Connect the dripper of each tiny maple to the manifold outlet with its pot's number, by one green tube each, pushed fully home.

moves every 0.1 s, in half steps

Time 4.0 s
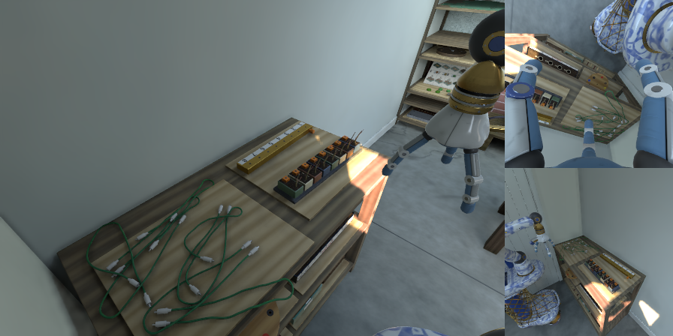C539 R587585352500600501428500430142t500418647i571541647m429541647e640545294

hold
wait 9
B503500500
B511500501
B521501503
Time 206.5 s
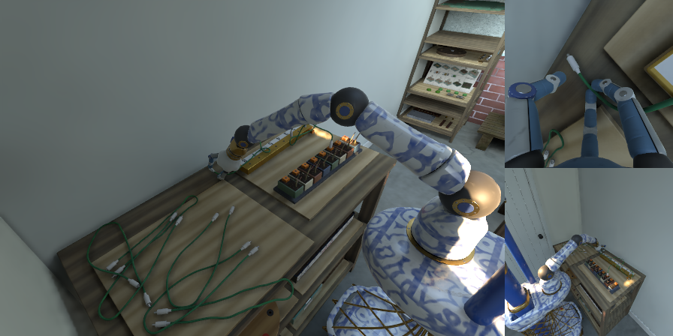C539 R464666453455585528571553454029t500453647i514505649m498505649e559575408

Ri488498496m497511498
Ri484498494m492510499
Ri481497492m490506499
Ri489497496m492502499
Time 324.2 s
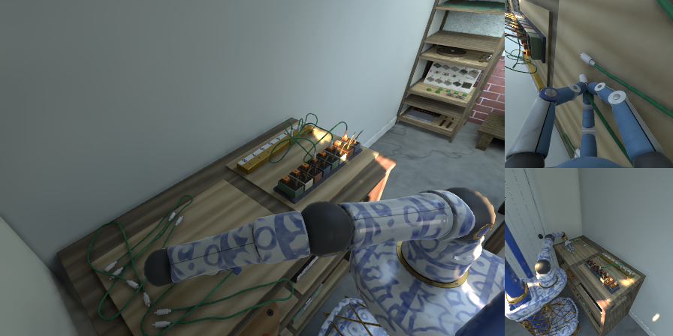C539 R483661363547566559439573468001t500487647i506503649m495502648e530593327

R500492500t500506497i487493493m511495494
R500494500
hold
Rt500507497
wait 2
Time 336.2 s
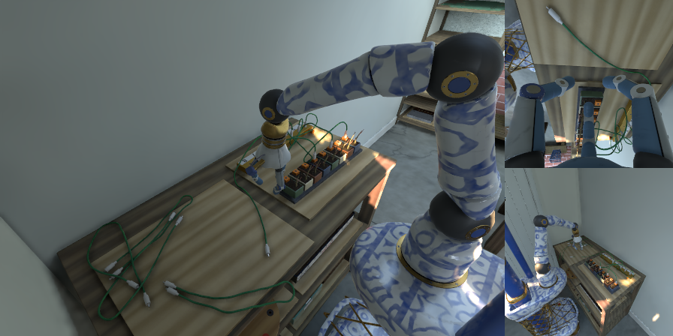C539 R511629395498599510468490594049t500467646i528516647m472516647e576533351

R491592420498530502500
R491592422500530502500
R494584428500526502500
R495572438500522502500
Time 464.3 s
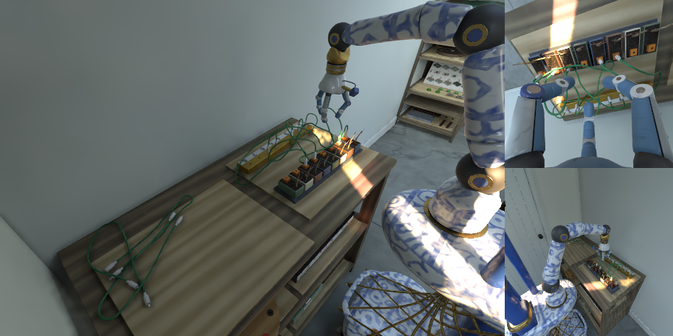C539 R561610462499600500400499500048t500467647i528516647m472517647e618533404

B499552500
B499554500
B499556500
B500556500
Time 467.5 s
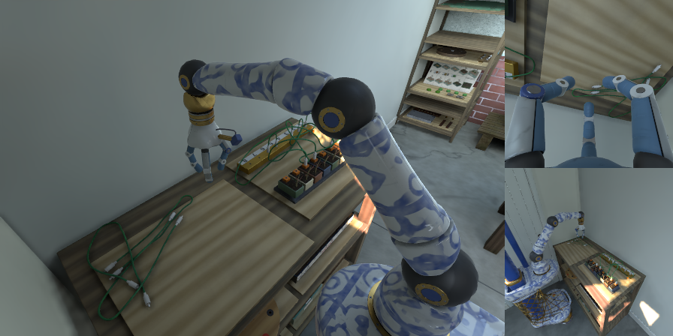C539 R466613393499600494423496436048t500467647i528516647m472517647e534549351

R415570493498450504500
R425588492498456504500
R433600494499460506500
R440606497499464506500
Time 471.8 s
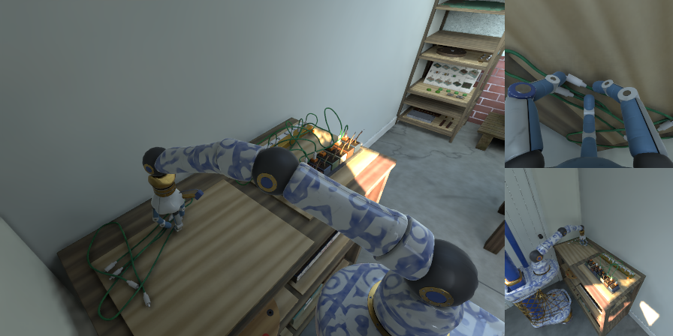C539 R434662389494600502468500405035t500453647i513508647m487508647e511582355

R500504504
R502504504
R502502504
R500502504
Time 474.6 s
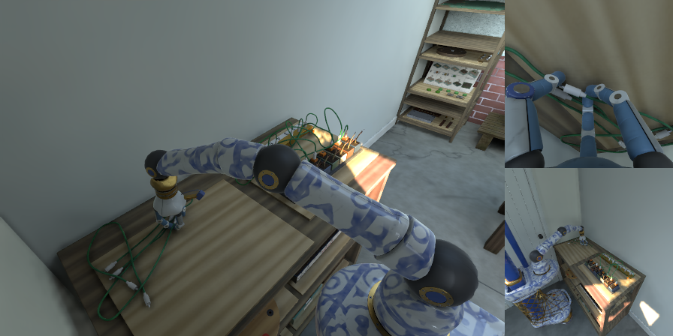C539 R435664389494600503475502403024t500452646i502502644m490504647e511580355

Ri503502500m506501498
Ri504502503m504500499
Rm503499499
Rm501499499
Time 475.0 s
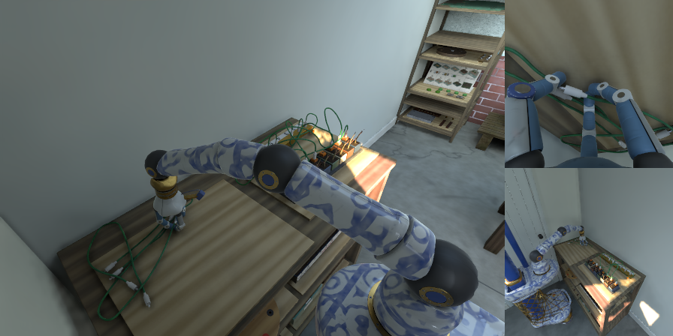C539 R435664389494600503475502403026t500453646i507504647m493505647e511580355

hold
Rt500489500
hold
hold
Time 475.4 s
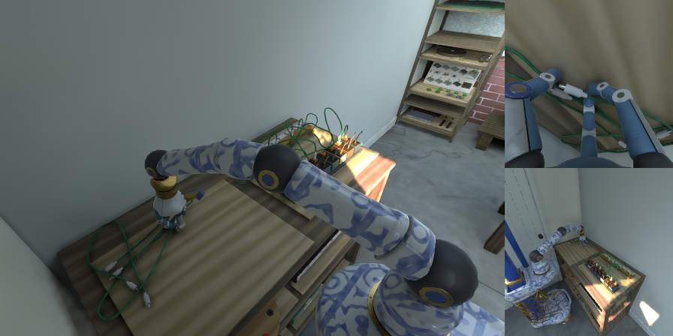C539 R435664389494600503475502403032t500444647i507504647m493504646e511580355

hold
hold
hold
hold
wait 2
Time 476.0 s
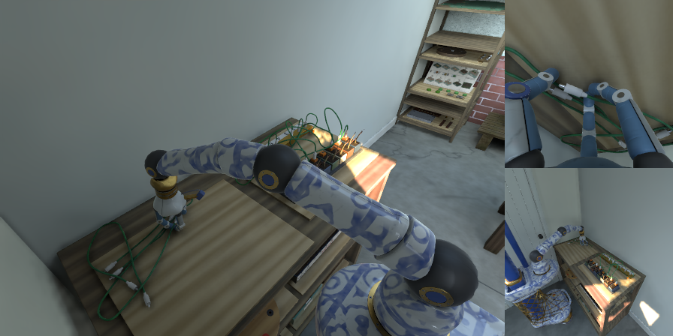C539 R435664389494600503475502403033t500442646i507504647m493504646e511580355

hold
R500494498520502494500
R499490494541504490500
R497492488557504485500
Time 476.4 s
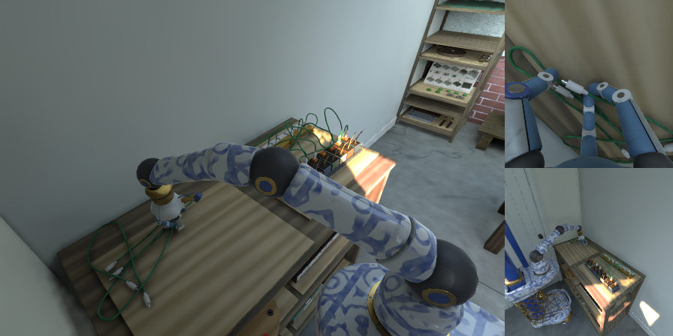C539 R435663389497598517474516405034t500442646i507504647m492504646e509578349

R497496488565504482500
R497500490567504484500
R497498490565504484500
R497500492553504487500
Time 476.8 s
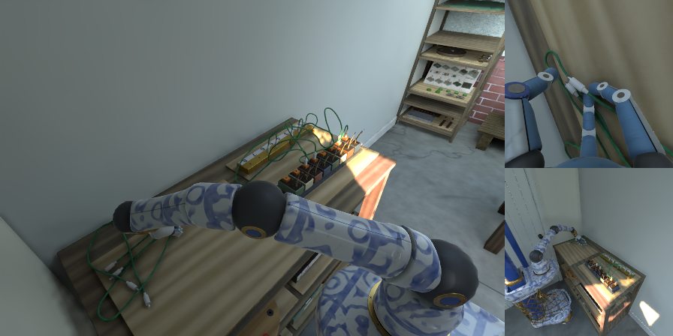C539 R435662388510578562477562425034t500442646i507504647m493504646e502581329

R496500494539504491500
R498500496526502494500
R500500498514500497500
hold
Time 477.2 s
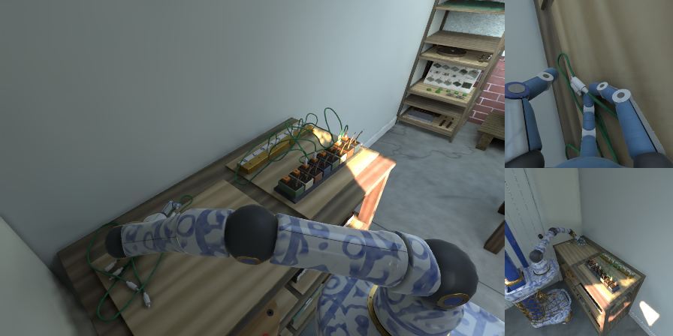C539 R435662388514567573478574436033t500442646i507504647m493504646e499588322

hold
hold
Rt500512500
Rt500507501
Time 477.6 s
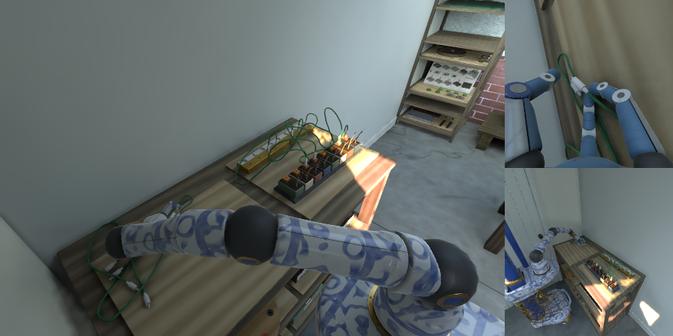C539 R435662388514567573478574436029t500448647i507504647m493504646e499589322

Rt500506502
Rt500505502
Rt500506501
Rt500508500
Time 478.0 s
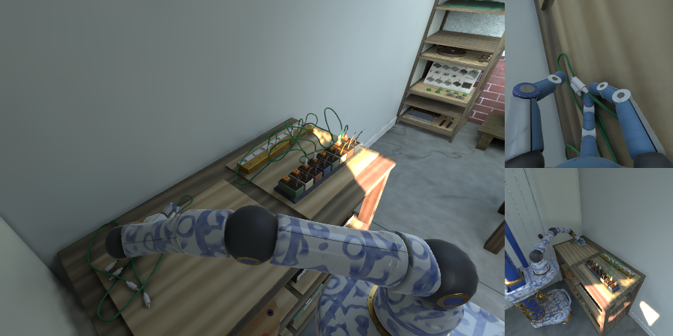C539 R435662388514567573478574436025t500455649i507504647m493504646e499589322

Rt500508500
Rt500508500
Rt500507500
Rt500507500
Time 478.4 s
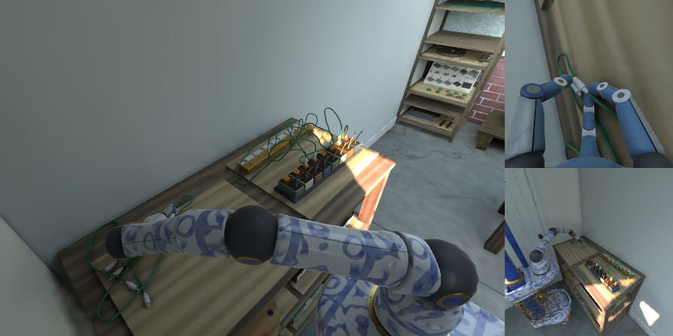C539 R435662388514567573478574436019t500464649i507504647m493504646e499589322

Rt500507500
Rt500507500
Rt500508499
R500498500t500508499
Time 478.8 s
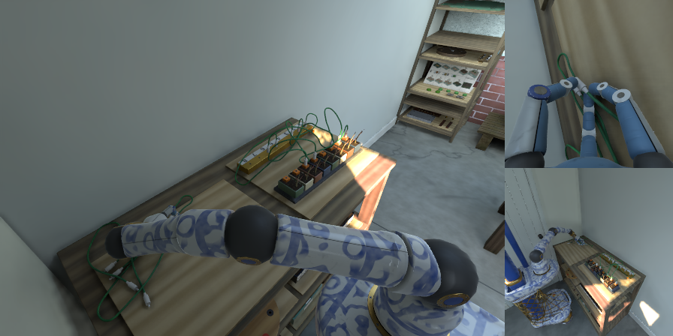C539 R435662388514567573478574436013t500472648i507504647m493504646e499589322

R500496500t500508499
Rt500508499
Rt500507499
Rt500508498m501499501
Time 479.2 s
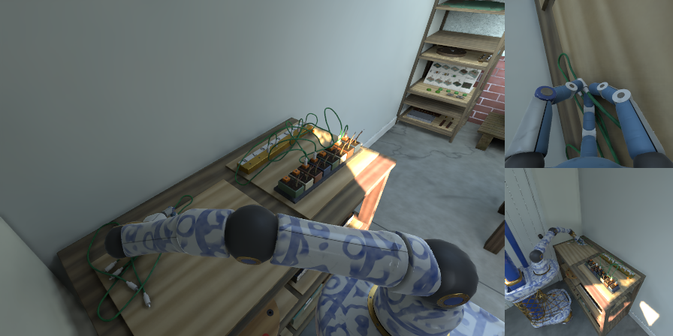C539 R435662388514567573478574436007t500482647i507505647m493505647e499588322

Rt500508497i499499499m502497500
Rt500507496
Rt500504497i499497498m503496498
Rt500499501i498499499m503498498
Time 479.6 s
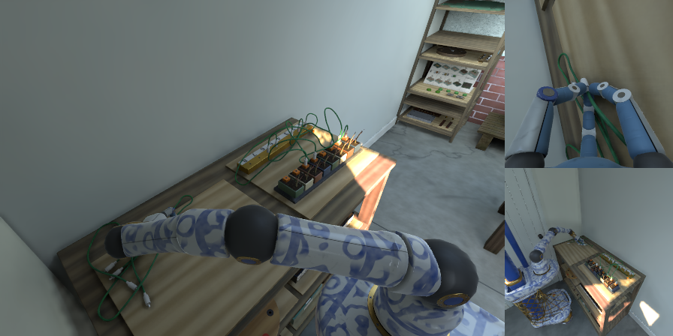C539 R435662388514567573478574436004t500487645i508504646m493504647e499588322

Rt500502500i493496496m509495495
Rt500507498i488493493m513493492
Rt500509496i486492491m515491490
hold
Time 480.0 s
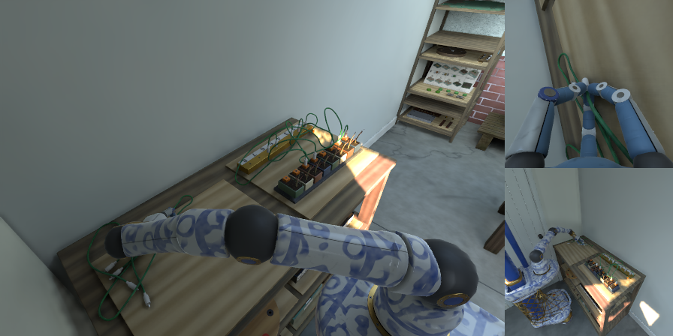C539 R435662388514567573478574436001t500487646i506503646m494503647e499588322

R500498500t500509496
R502496500
R502492500
R500490500
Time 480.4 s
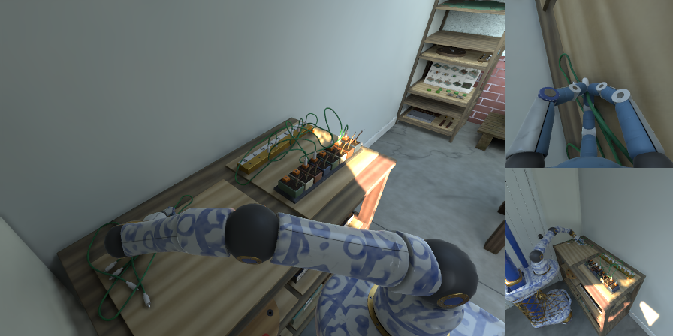C539 R435661388514567573478574436001t500487646i506503646m494503647e499588322

R500490500
R500490500
R500490500
hold
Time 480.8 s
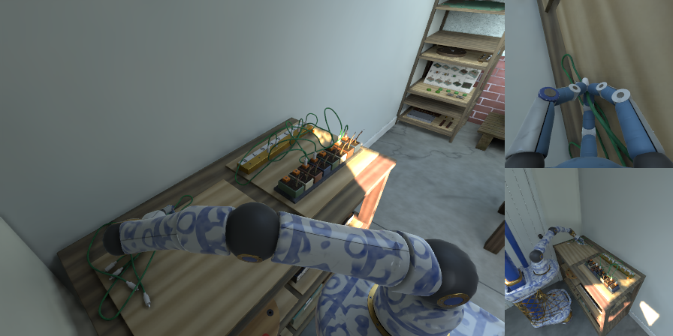C539 R435659388514567573478574436001t500487646i506503646m494503647e499587322

hold
R500498500
hold
hold
R509480509498502502500
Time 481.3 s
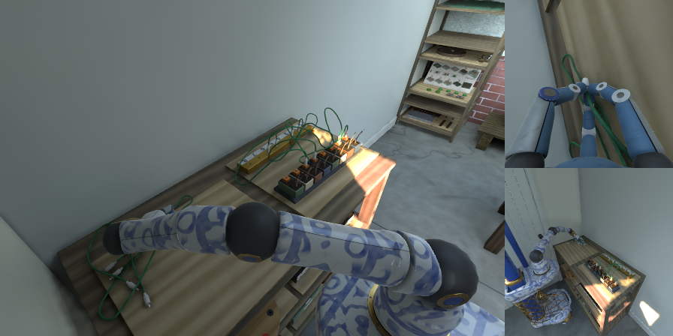C539 R435659388514567573478574436001t500487646i506503646m494503647e499587322

R516456521496504504500
R525426532495506508500
R532408541493506511500
R538394549491508513500
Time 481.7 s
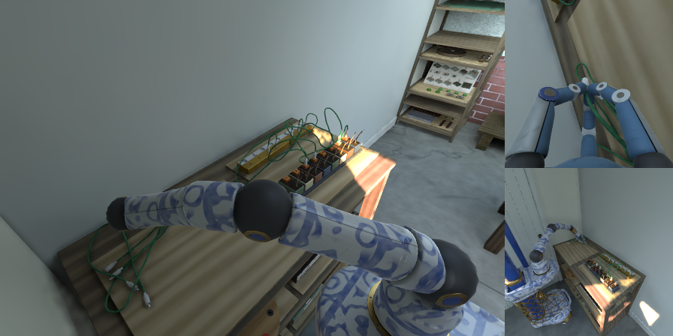C539 R439645394512570570472570435001t500488646i506503646m494503647e505574325

R543390555489510513500e546426526
R547396562487512513500e547434532
R552408568487514515500e548444542
R559420579485516517500e550452550
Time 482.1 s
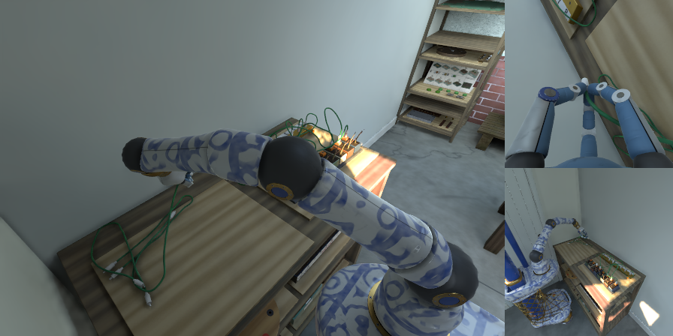C539 R448626405510576564462562432001t500488645i506503646m494503647e515559332

R563432585483516517500
R566442589482516520500
R568454591482518520500
R574460590481520518500
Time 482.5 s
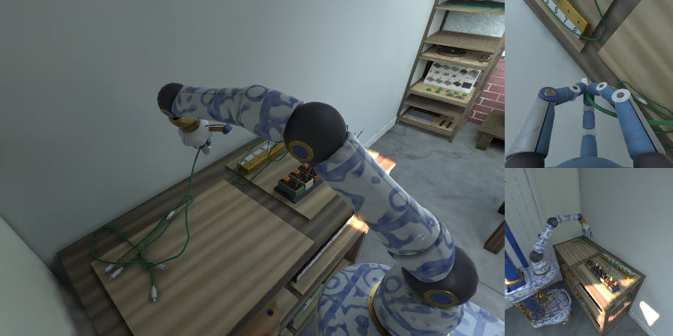C539 R463611425505586551443545431001t500488645i506503646m494503647e525553344

R576462588481520518500
R585466581481520518500
R596474572481520516500
R606482561481518514500
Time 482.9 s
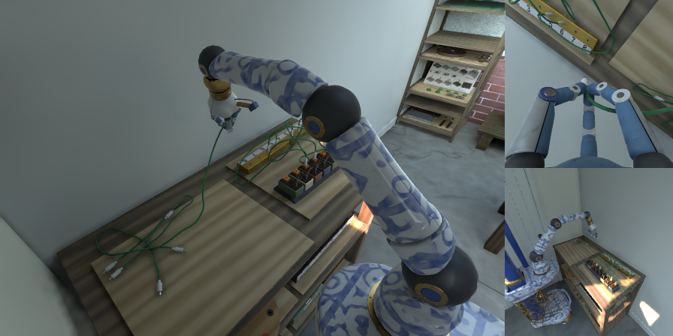C539 R481604442501592539429528435001t500488645i506503646m494503647e535552357

R611488551481518514500
R618494542481518514500
R621496536483518511500
R621498534483518509500
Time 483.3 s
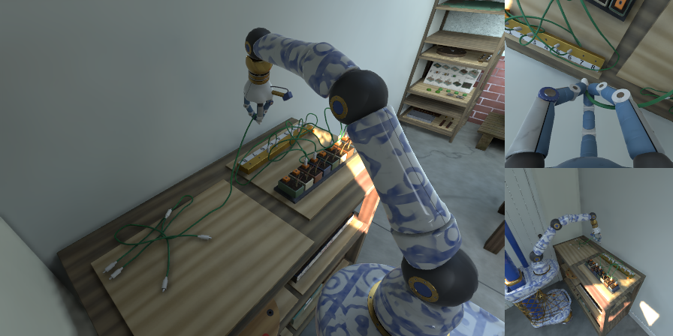C539 R505603451496596526419512443001t500488645i506503646m494503647e548548363

R621500534483518509500
R621500534481518510500
R623500534481520508500
R621504534481520508500
